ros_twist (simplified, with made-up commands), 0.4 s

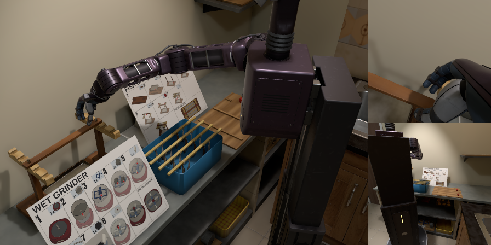R 645 -89 303, 14 22 -97, 79 -61 -2, 33, tips 13 16 105, 20 63 106, 5 62 106, -8 34 55, -18 33 49. Base. Camera 167 907 1079, 11 -79 -60, -99 -14 1

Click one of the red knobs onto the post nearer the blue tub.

twist: {linear: {x: -0.171, y: -0.178, z: 0.014}, angular: {x: -0.04, y: 0.10, z: -0.30}}
gripper: {position: 0.034}
thumb: {thumb_x: 0.000, thumb_y: 0.000, thumb_z: 0.000}
index: {index_x: 0.000, index_y: 0.000, index_z: 0.000}
middle: {middle_x: 0.000, middle_y: 0.000, middle_z: 0.000}
ring: {ring_x: 0.000, ring_y: 0.000, ring_z: 0.000}
little: {little_x: 0.000, little_y: 0.000, little_z: 0.000}
cmd_vel: {linear: {x: 0.000, y: 0.000}, angular: {z: 0.000}}
